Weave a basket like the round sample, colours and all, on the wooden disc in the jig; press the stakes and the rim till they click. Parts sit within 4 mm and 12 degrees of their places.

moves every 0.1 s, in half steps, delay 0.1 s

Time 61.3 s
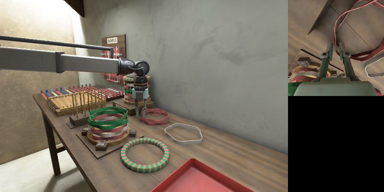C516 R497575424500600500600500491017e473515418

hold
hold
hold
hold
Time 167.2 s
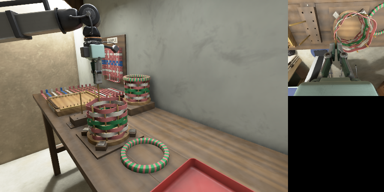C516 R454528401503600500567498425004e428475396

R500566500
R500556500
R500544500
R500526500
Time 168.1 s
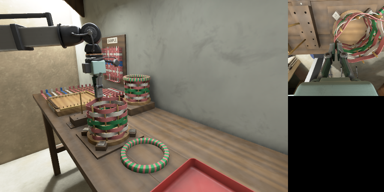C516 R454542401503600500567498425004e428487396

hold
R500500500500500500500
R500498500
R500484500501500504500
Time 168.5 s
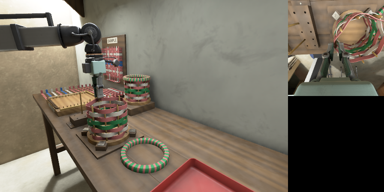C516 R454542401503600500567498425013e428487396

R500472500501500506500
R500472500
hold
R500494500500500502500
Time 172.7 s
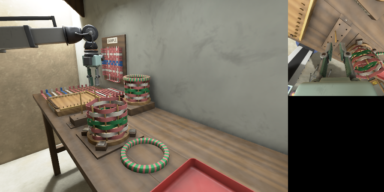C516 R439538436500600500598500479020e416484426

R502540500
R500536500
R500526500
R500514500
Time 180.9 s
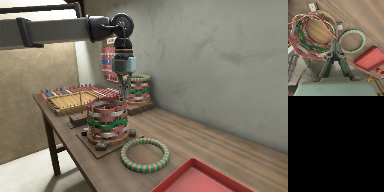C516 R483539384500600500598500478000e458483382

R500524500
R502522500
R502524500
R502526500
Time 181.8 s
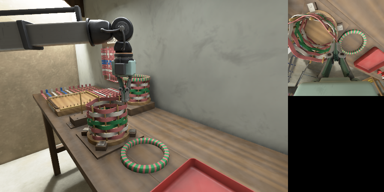C516 R483541384501600500598499478000e459486382

R488474508500496502500
R470476519500490500500
R442488539500482500500
R421498557500474500500
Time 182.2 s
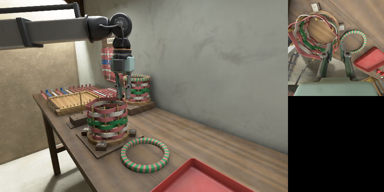C516 R482538385500600500598500480020e457483383

R402500570500470500500
R394500573500468500500
R391500576500466500500
R389500576500466500500
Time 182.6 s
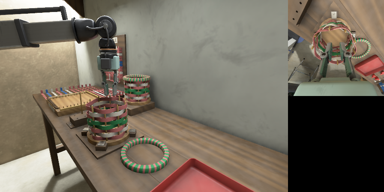C516 R468538395500600500600500496020e443483391

R389500576500466500500
R389500576502466500500
R391500576502466500500
R391500576502466502500
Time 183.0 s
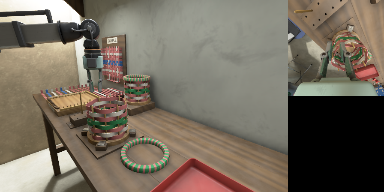C516 R447538409500600500598500517020e425483402

R396500573500468502500
R403500566500470502500
R422500553500476500500
R445500537502482500500
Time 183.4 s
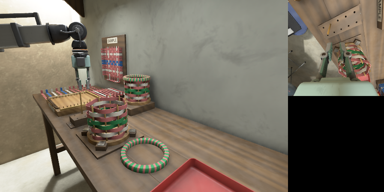C516 R431538421500600499594500535020e409484411

R470500521
hold
hold
hold
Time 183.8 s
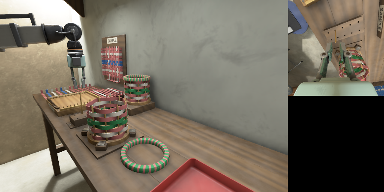C516 R425538424500600500592500540020e402484414

hold
R498512500
R498522500
R498534500
R498538500
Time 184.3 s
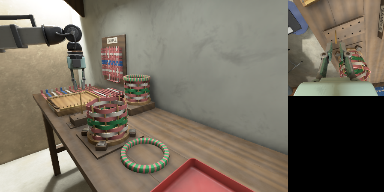C516 R425540424500600500592500540020e402485414

R500534500
R500526500
R500514500
hold
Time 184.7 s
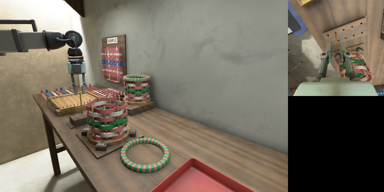C516 R425545424500600500592500540020e402489414

hold
R500502500500500500480
hold
hold
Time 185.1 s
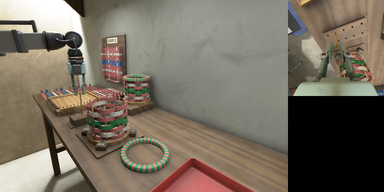C516 R425545424500600500592500540020e402490414

hold
hold
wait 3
R500482500
R500460498
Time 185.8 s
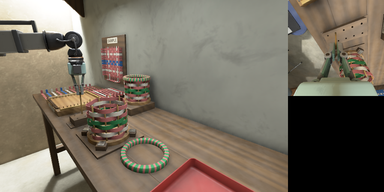C516 R425546424500600500592500540005e402490414

R506424491
R509394483
R515374474
R518368465
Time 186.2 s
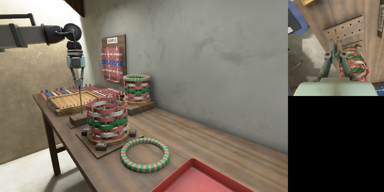C516 R425538423500600500592500540005e403482413

R527372450
R536384435
R548406415
R557430398
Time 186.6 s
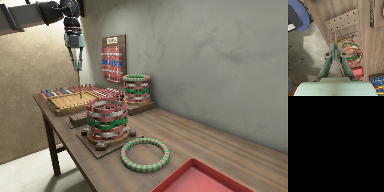C516 R429515416500600500592500540005e407464408

R563458385
R566478380498500500500
R566492380
R563498385
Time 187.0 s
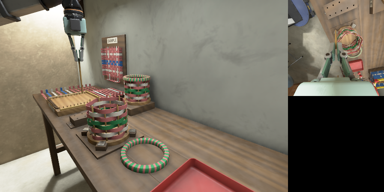C516 R439506399500600501592500540005e416456393

R551500407
R536502433
R521510463
R509516483
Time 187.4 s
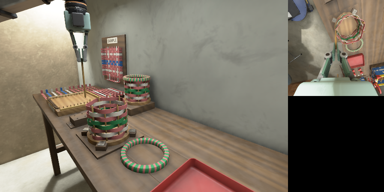C516 R448505382500600500592500540005e424456380

R503514494
hold
hold
R500502500
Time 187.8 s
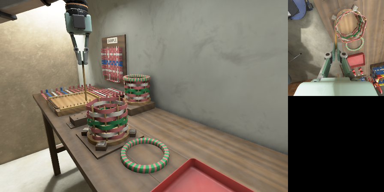C516 R449507380500600500592500540005e425458379

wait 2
R500504500498500498500
R500508502496500497500
R500514502496500497500
R500520500
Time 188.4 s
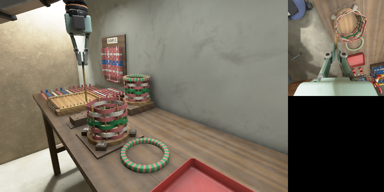C516 R449508380501600499592500540005e425458379

R500534500
R500550500
R500562500
R500568500
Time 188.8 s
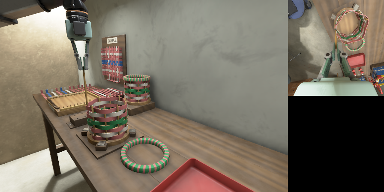C516 R449512380501600498592500540005e424463379

R500572500
R500574500
R500574500
R500574500
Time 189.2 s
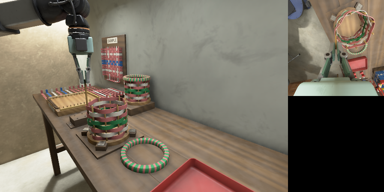C516 R449525380501600498592500540005e424472379

R500570500
R500568500
R500556500
R500544500
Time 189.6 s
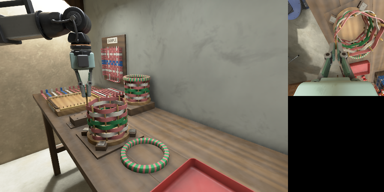C516 R449536380501600498592500540005e424482379

R500526500
hold
hold
hold
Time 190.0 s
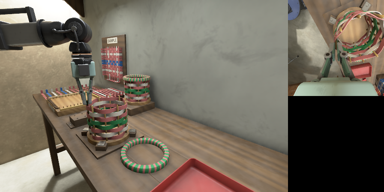C516 R449542380501600498592500540005e424487379

hold
R500500500500500500510
R500500500500500500507
hold
hold
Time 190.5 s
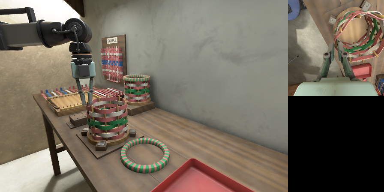C516 R449542380501600498592499540014e424487379

R500490500
R500476500504500503500
R500470500
R500478500
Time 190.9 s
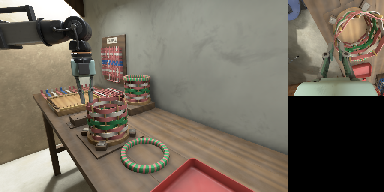C516 R449541380501600498592499540013e424486379

hold
R500496500
hold
R500500500500500500487
R500500500
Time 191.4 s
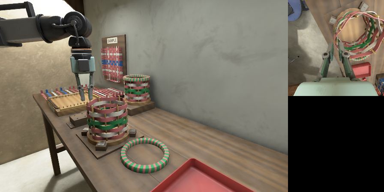C516 R449538380500600500592500540013e424484379

hold
hold
hold
hold
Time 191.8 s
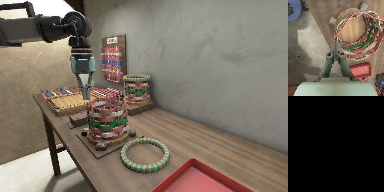C516 R449538380500600500592500540000e424484379

R500504500
R500514500
R500520500
R500524500
R500524500
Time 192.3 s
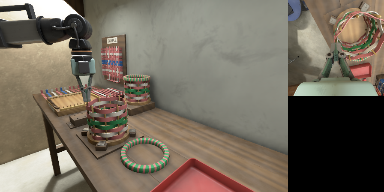C516 R449540380500600500592500540000e424485379

R502522500
R502524500
hold
hold
hold
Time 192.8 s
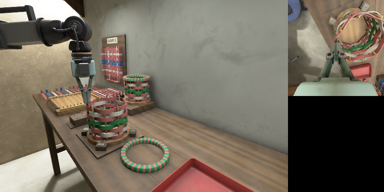C516 R449541380501600500592499540000e424487379

R502498500
R504478499500500502528
R514472488
R529472475
R557480453
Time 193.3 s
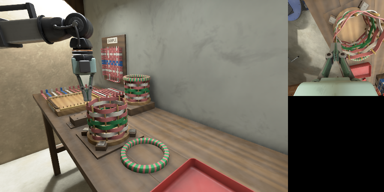C516 R450538380500600499592500540007e425485378

R582484437
R589486432
R583490435
R568502447
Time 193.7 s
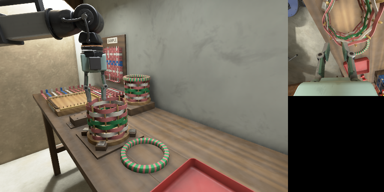C516 R461536371500600500592500540034e436482371

R557518453
R561544452
R571566445
R580582439
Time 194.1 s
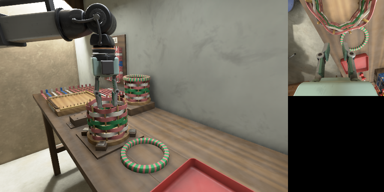C516 R473539362500600500591500540034e447483364

R583590435
R583592433
R583594435
R580590437
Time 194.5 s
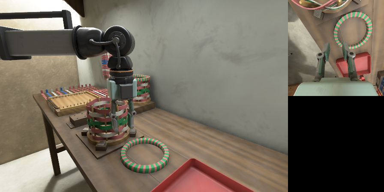C516 R486554351500600500592501540034e460495355

R573584442
R559566454
R542550467
R524526480
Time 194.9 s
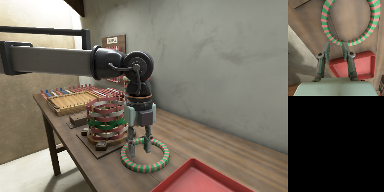C516 R498567342500600500592501540034e472508346

hold
R503504496
R500502500
hold
hold
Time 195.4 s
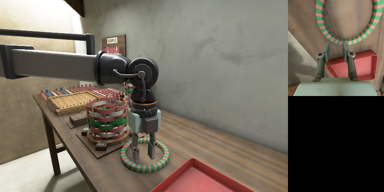C516 R500569341500600500591500540034e475511344

R486500510500496500500
R470500519500492500500
R443500533500484500500
R428500542500480500500
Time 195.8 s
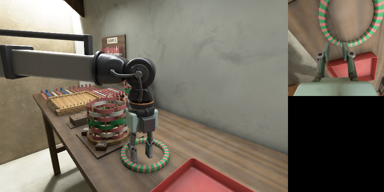C516 R498569342500600500591500542034e474511345

R430500540500480500500
R446500531500486500500
R468500519502492500500
R486502510502496500500
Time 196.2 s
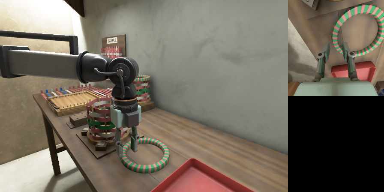C516 R487569348500600499586500551034e463511351

hold
hold
R500500500
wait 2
R500512500
R500526500
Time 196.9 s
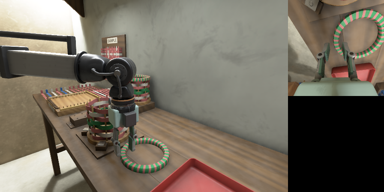C516 R486570349500600500585500552034e461511351

R500540500
R500546500
R500540500
R500530500
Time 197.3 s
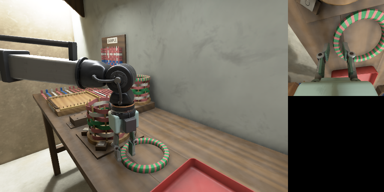C516 R486575349500600500585500552034e461515351

R500516500
hold
hold
R500502500500500500466
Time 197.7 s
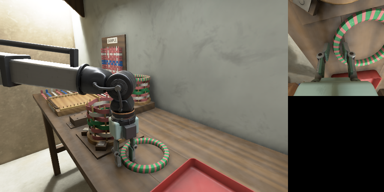C516 R486579349500600500585500552034e461519351

hold
hold
hold
hold
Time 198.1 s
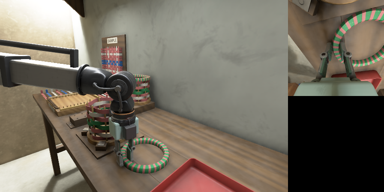C516 R486579349500600500585500552018e461519351

hold
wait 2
R500480500
R500458500
R500420502
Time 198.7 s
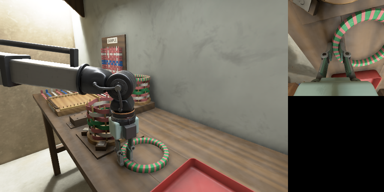C516 R486578349500600500585500552017e461518351

R498390502
R495370503
R493360505
R488358510
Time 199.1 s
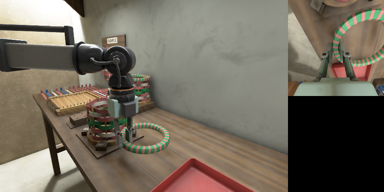C516 R485560349500600500585500552017e461505352

R481362515
R469382525
R457410535
R436446552
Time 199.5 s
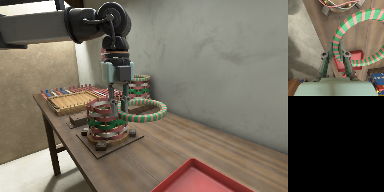C516 R482539352500600500585500553017e458485354

R417476567
R403496580
R393506587
R393512587
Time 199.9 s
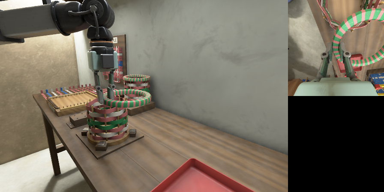C516 R469534363500600500585500552017e446480362

R398512582500500500500
R419510567
R441508546
R467512527
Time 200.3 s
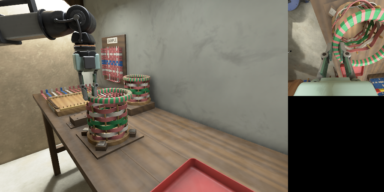C516 R453536376500600499585500553017e429482374

R486516512
R495514505
hold
R500502500
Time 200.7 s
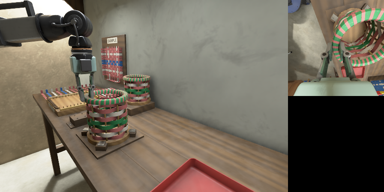C516 R450538378500600500585500552017e425484377

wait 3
R502504500
R504510501
R506516501
R504518501
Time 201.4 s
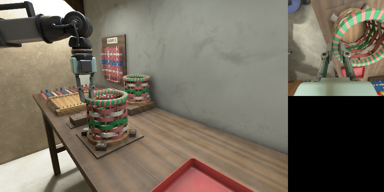C516 R450539378500600500585500553017e426484377

R502516500
R500512500500500500516
R500508500
hold
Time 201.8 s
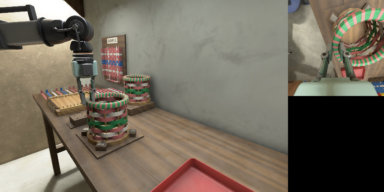C516 R451541378500600500585500553017e426487377

hold
hold
hold
R500486500
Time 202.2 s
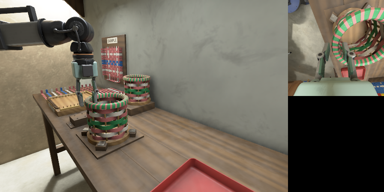C516 R451542378500600500585500553034e426487377

R504472501500500500540
R522468504500500500540
R548474506500500500540
R578492510500500500540
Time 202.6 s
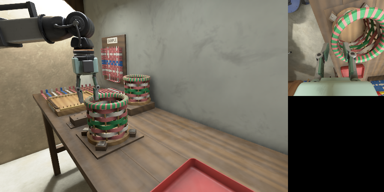C516 R453538378500600500585500553047e427484377

R598508511500500500532
R590518510
R568518508500500500507
R538512505
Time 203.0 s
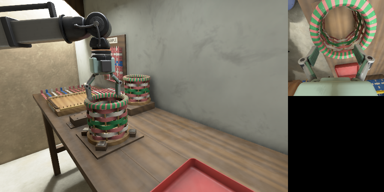C516 R465539380500600500585500553090e440484378

hold
R504510501
R500518500
R500524500
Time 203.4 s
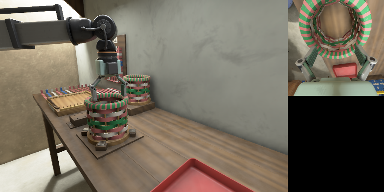C516 R470541381500600500585500553096e445485379

R502526500
R502526500
R502528500
R502528500
